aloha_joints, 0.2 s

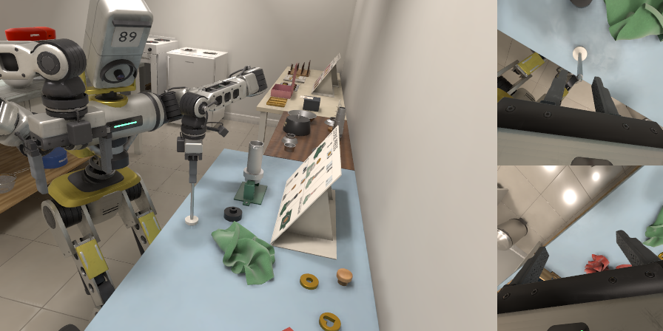R joints -18 134 41 100 -47 95 -145, 375 -277 315, 0 0 -100, 0 100 0, 110. L joints 117 33 -98 124 113 -83 -45, 311 81 167, 0 0 -100, 73 -68 0, 41. Torso joints 310. Base. Camera 955 -539 633, -53 73 -43, 78 62 9
[2.050, 0.575, -1.714, 2.165, 1.970, -1.456, -0.785, 0.37, -0.323, 2.332, 0.716, 1.747, -0.819, 1.664, -2.528, 1.00, 0.310, 0.000, 0.000, 0.000]

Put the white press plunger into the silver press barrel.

[2.012, 0.571, -1.754, 2.190, 1.906, -1.413, -0.765, 0.37, -0.322, 2.332, 0.716, 1.746, -0.818, 1.665, -2.528, 1.00, 0.310, 0.000, 0.000, 0.000]
